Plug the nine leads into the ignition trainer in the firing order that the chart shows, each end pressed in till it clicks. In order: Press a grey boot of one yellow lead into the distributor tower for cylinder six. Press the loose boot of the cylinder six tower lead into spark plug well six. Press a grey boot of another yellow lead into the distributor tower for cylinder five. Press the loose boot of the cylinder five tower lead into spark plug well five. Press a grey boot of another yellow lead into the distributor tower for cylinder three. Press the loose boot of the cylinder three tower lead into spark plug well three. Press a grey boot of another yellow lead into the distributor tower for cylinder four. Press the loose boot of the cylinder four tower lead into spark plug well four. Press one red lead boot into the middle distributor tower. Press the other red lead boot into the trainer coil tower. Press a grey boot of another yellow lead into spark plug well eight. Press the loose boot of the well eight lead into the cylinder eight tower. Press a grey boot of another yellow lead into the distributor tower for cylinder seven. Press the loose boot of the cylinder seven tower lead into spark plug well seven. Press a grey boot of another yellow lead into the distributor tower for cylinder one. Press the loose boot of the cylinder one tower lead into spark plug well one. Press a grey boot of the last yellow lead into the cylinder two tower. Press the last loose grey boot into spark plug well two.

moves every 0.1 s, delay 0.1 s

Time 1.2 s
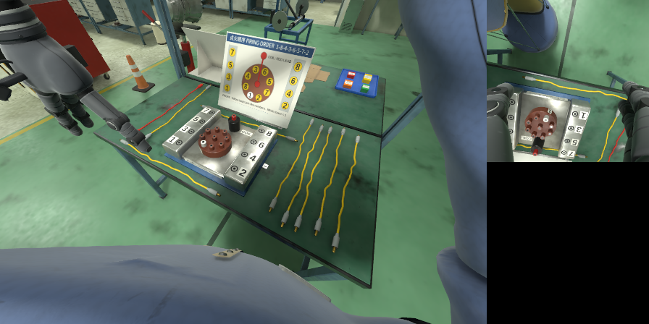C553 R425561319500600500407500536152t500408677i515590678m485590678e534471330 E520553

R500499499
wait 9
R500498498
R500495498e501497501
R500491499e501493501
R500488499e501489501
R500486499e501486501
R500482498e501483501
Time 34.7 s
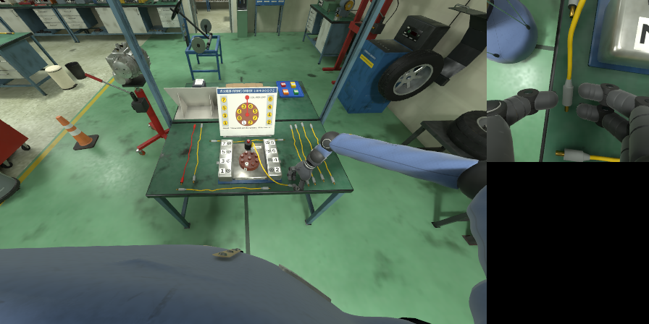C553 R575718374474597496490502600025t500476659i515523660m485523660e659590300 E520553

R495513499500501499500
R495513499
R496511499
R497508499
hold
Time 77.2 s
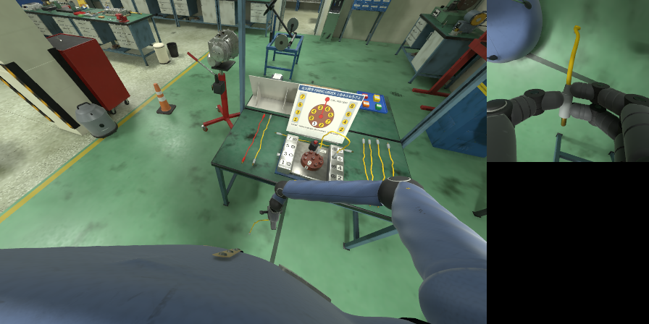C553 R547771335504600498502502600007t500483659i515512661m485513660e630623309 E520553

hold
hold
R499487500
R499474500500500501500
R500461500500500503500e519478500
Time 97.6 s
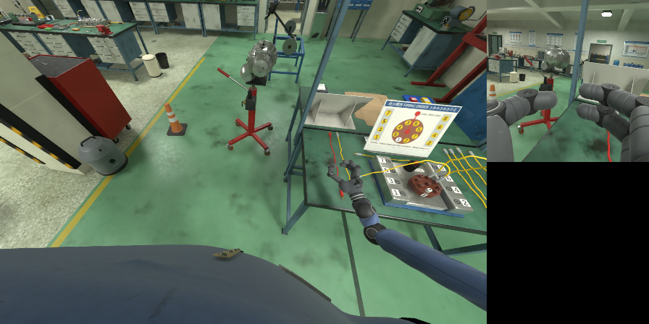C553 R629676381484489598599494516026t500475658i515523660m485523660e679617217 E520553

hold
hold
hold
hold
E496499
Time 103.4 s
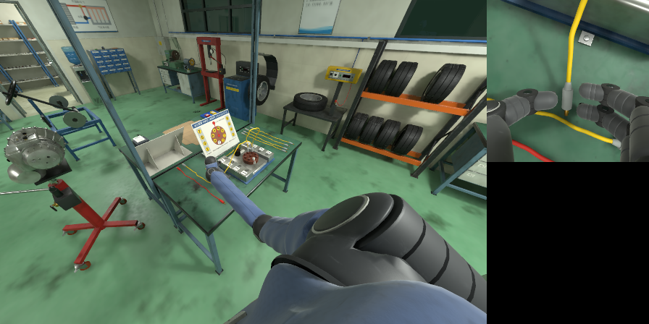C540 R458726466511595531592502460026t500475658i515523660m485523660e526673342 E460539

R501507501
R500503500
hold
hold
hold
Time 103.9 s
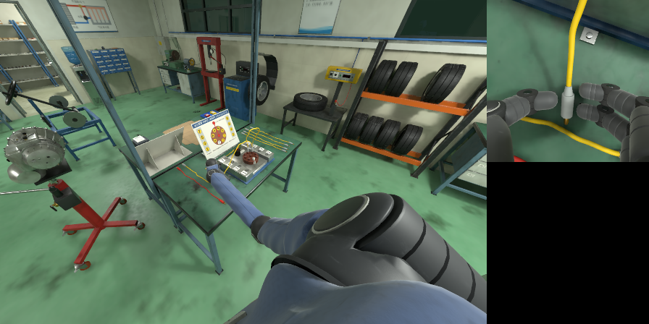C540 R459730467511595531592502461026t500475658i515523660m485523660e524673341 E460539

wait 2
Rt500505500i500495500m500495500
hold
Rt500505500i500495500m500495500
Rt500503500i500495500m500495500
Rt500502500i500495500m500495500
Rt500503500i500495500m500495500
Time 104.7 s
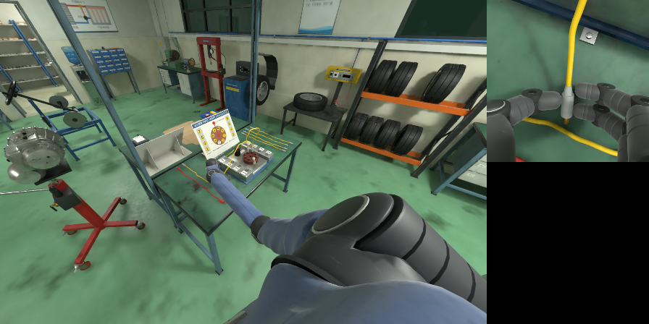C540 R459730467511595531592502461015t500481658i515518660m485517660e524673341 E460539

Rt500499500i500495500m500500499
Ri500498500
Rt500506496i500495497m500494497
Rt500514492i500491494m500488494
Rt500519489i500487492m500484492
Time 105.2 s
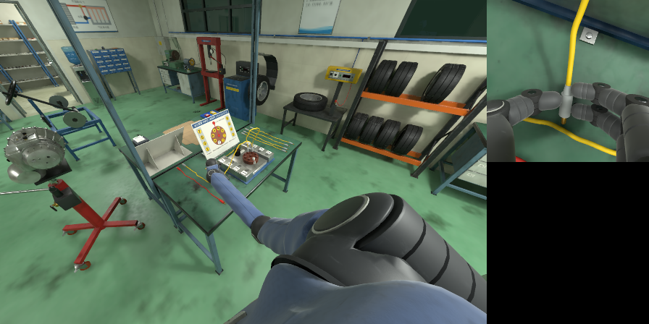C540 R459730467511595531592502461010t500481658i515513660m485515659e524673341 E460539

Ri500486492
R500492499m500484492
R500482499t500518489
R500470499504500499500i500486492
R500460498511500499500
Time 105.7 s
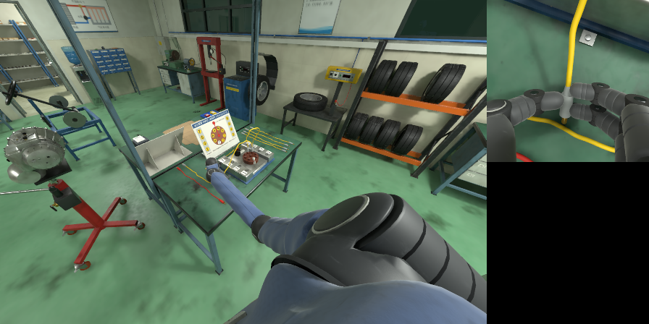C540 R459727467511594531592502461007t500483658i515512659m485513660e525673341 E460539

R503460503517501500500
R505468513521501500500
R507477522523501500500
R509486529524502499500e529485520
R509491531524503498500e522480526
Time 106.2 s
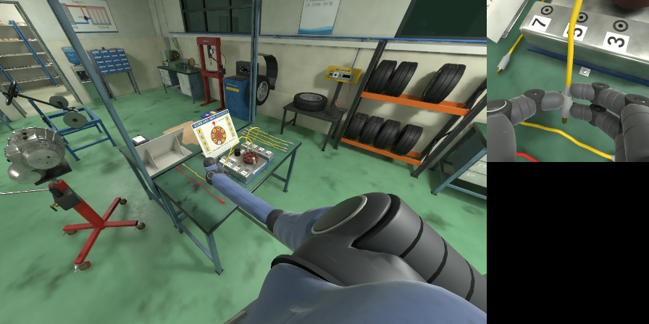C540 R461709473513580559591513462007t500483658i515512659m485514660e543670348 E460539

R509491531524504496500
R509490528523505494500
R509487525522505491500
R510484520521505488500
R512481515519506486500
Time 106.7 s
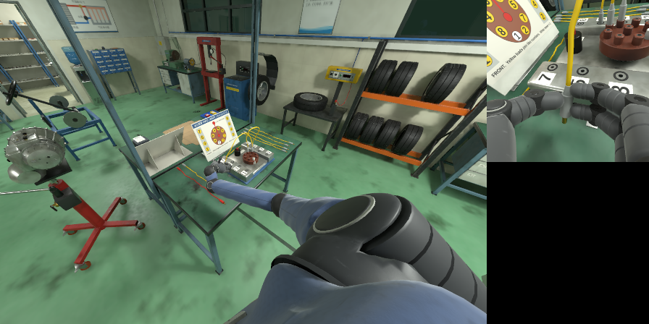C540 R466704490525546585590520462007t500483658i515512659m485514660e547658363 E460539

R515481513518506484500e463487513
R517483513516506482500e463490508
R518490517511505483500e465493503
R516502524504504486500e470494501
R515509527500503490500
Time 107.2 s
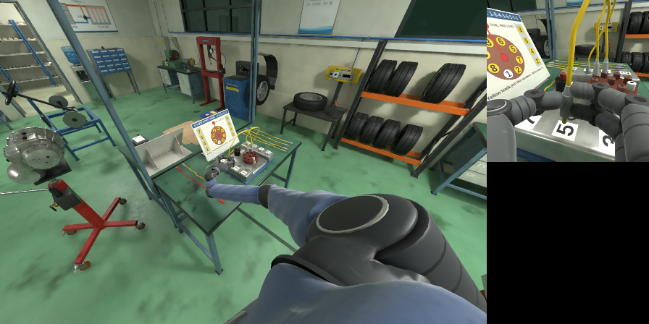C540 R475696500541510591591505459007t500483658i515512659m485514660e532651370 E460539

R511511521
R507507513
hold
hold
hold
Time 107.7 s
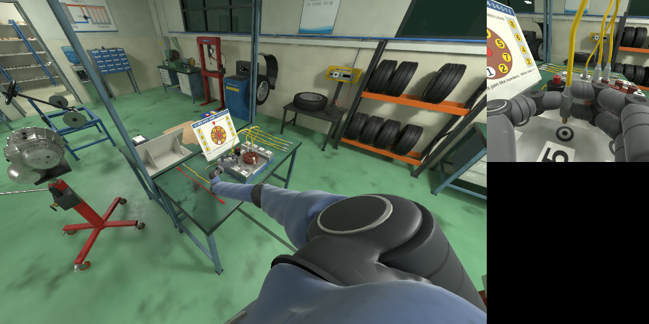C540 R481700510544506590590497456007t500483658i515512659m485514660e525650370 E460539

hold
hold
hold
R499497498
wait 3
R500499497499500500500
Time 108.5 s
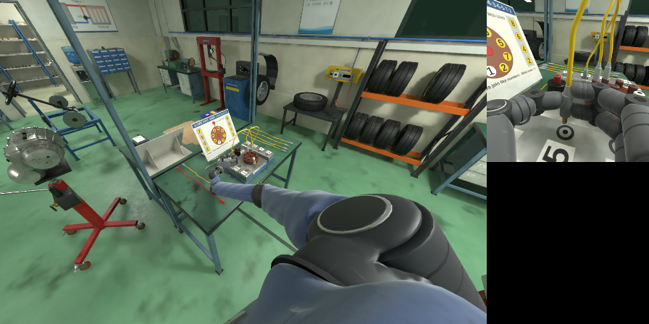C540 R481700510544507590590497456007t500483658i515512659m485514660e525650370 E460539

R501501496498500499500
R501503496
R501504497
R500504498
R500503498
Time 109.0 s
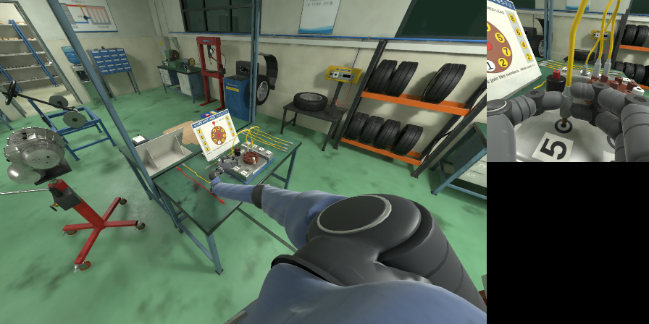C540 R481703509544508590590495457007t500483658i515512659m485514660e524651369 E460539

R500502498
R501502499
hold
R500499498
hold
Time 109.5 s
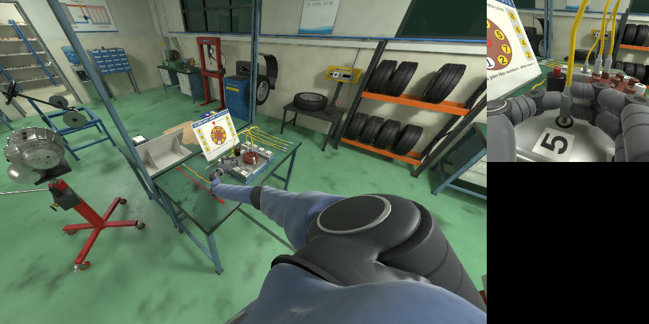C540 R481705509544508590590495457007t500483658i515512659m485513660e523651368 E460539

hold
R500502499
R500505499
R500508498
R500508498
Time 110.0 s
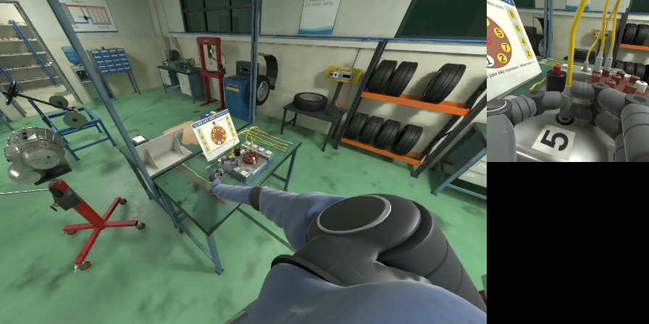C540 R481707509544508590590495456007t500483658i515512659m485514660e522651368 E460539

R500508498
R500508498
hold
hold
R501501499
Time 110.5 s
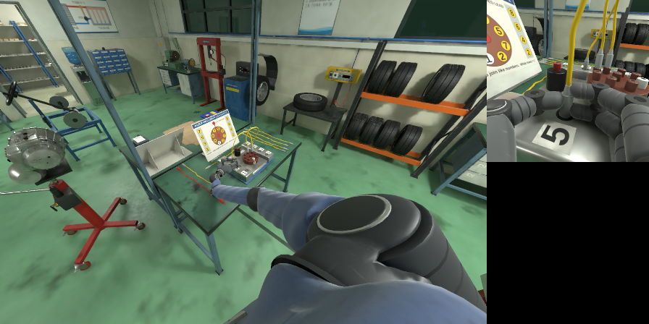C540 R481708510544508590590496456007t500483658i515512659m485514660e519652368 E460539

R501497498
R501496498
R501496499500500500500
hold
hold
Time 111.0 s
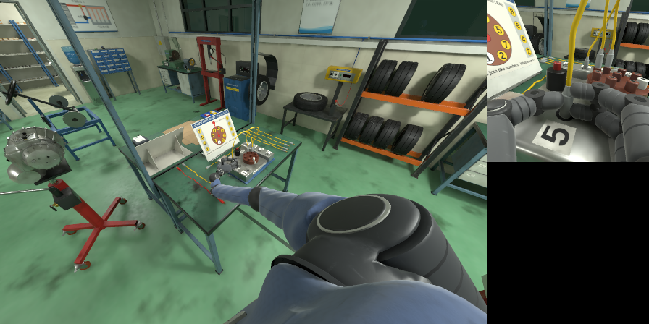C540 R481708509544509590590495457007t500483658i515512659m485514660e521652367 E460539

R500497497
R500497497500500500500
R500497498
hold
Rt500517489i500487493m500484492
Rt500509494i500495496m500492495
Rt500498499i500506500m500504499
Rt500493500i500511501m500509500
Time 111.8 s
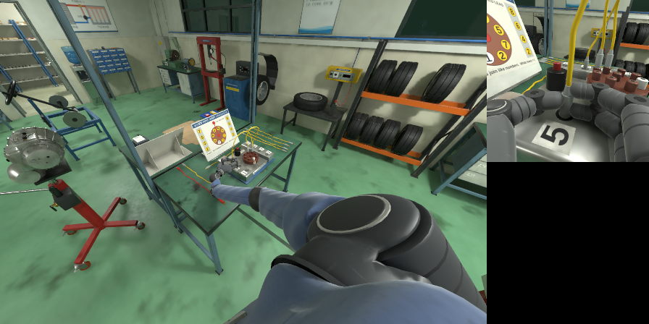C540 R481708508544509590590495457007t500483658i515512659m485513660e521652367 E460539

Rt500492501i500511501m500510500
Rt500493501
Rt500498500i500503500m500503500
hold
R498497495i500499500m500499500
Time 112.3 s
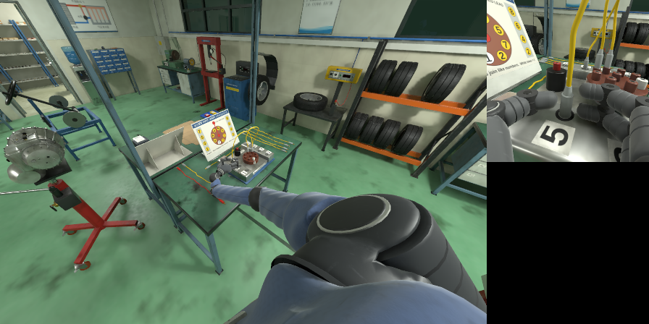C540 R481708509544509590590495457026t500475659i515523660m485524660e521652367 E460539

R494495487
R490492477500500501500
R486489469498501505500
R482489468494502510500e512503499
R479491478487502517500e516500502
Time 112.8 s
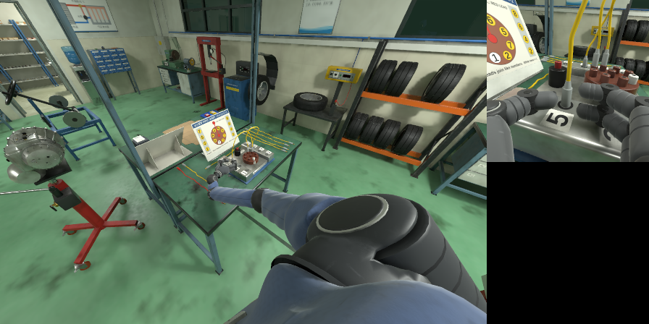C540 R475705498543515589590499457025t500476658i515523660m485523660e527654366 E460539

R479495488481501521500e518503500
R481497495478500520500e517507495
R486497498477499516500e512511490
R495495495475499515500e508514485
R502493491473499514500e504516483
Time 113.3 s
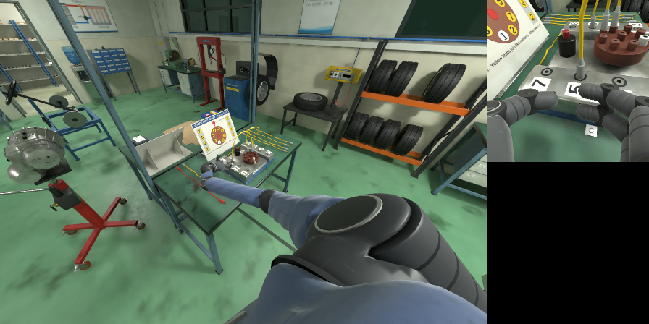C540 R465706493532558574587512453025t500476658i515523660m485523660e536658363 E460539

R502494490472501513500e483513484
R497498490470503513500
R492504492470505513500
R492509495471506513500
R495514498472507514500
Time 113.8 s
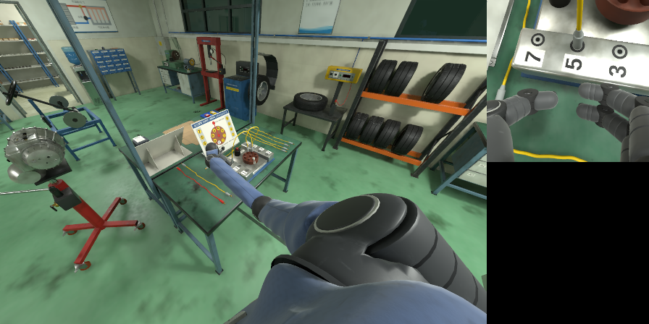C540 R464707488517592536583507444025t500476658i515523660m485523660e522660359 E460539

R500518500474508515500
R500520499483505512500
R500518498493502506500
R500510497498501501500
hold
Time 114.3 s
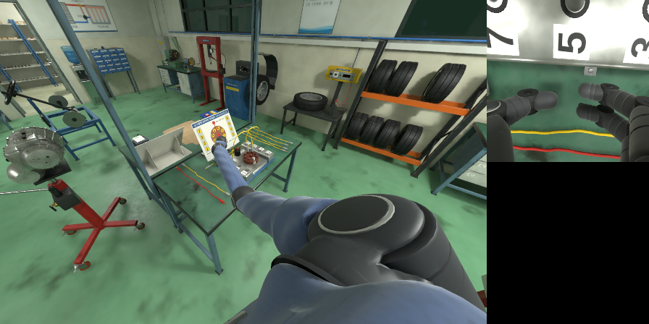C540 R462719486496600498576501435025t500476658i515523660m485523660e502648364 E460539

hold
hold
hold
hold
R501498499
R502498499
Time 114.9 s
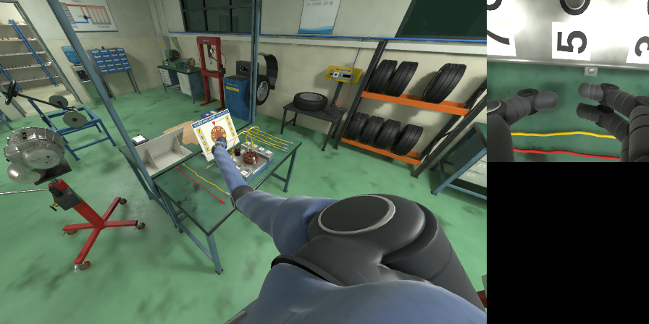C540 R462719487497600498576501435025t500476658i515523660m485523660e502648365 E460539

hold
hold
hold
B502500500
B507501500
B515503500
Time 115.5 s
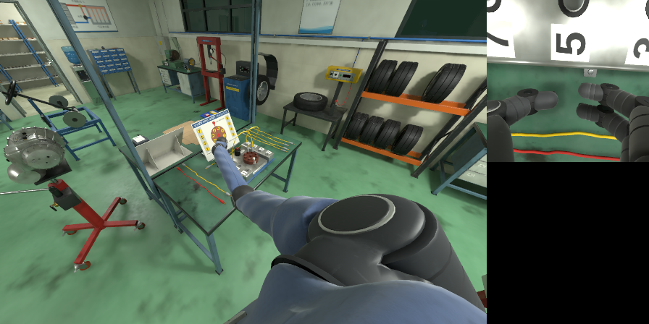C540 R462719487497600498576501435025t500476658i515523660m485523660e501648366 E460539

B524504500
R498499500500500500500 B531505500
B536507500
B540508499
B542507499
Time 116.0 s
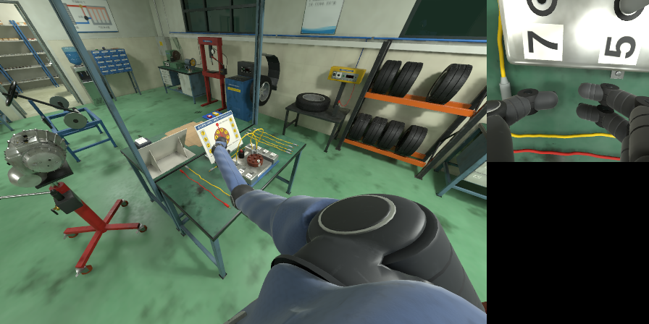C540 R462719487497600498576501435025t500476658i515523660m485523660e501647365 E460539

B541507500
B541507500
B537507500
B530506500
B523504500
